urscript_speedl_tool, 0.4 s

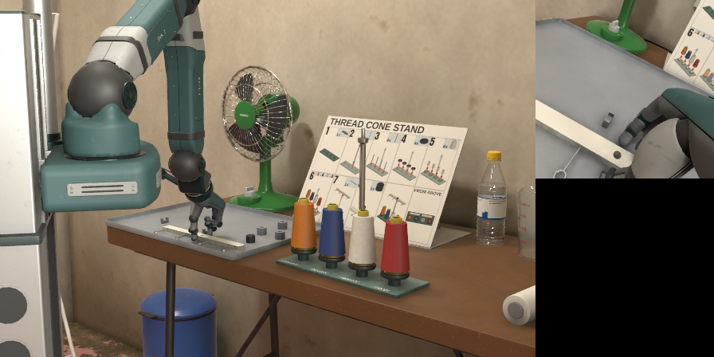R -158 475 1800, -24 95 22, 69 0 73, 19, tips 15 23 124, 15 71 125, 6 44 74. Base. Camera 1233, 0 19 98, 100 0 0

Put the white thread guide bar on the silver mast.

speedl(in_tool([0.000, 0.000, 0.000, 0.00, 0.00, 0.00]), a=5)
rq_move(227)
set_thumb([0.000, 0.009, 0.000])
set_index([0.001, -0.013, 0.000])
set_middle([0.000, 0.000, 0.000])
set_base([0.000, 0.000, 0.000])
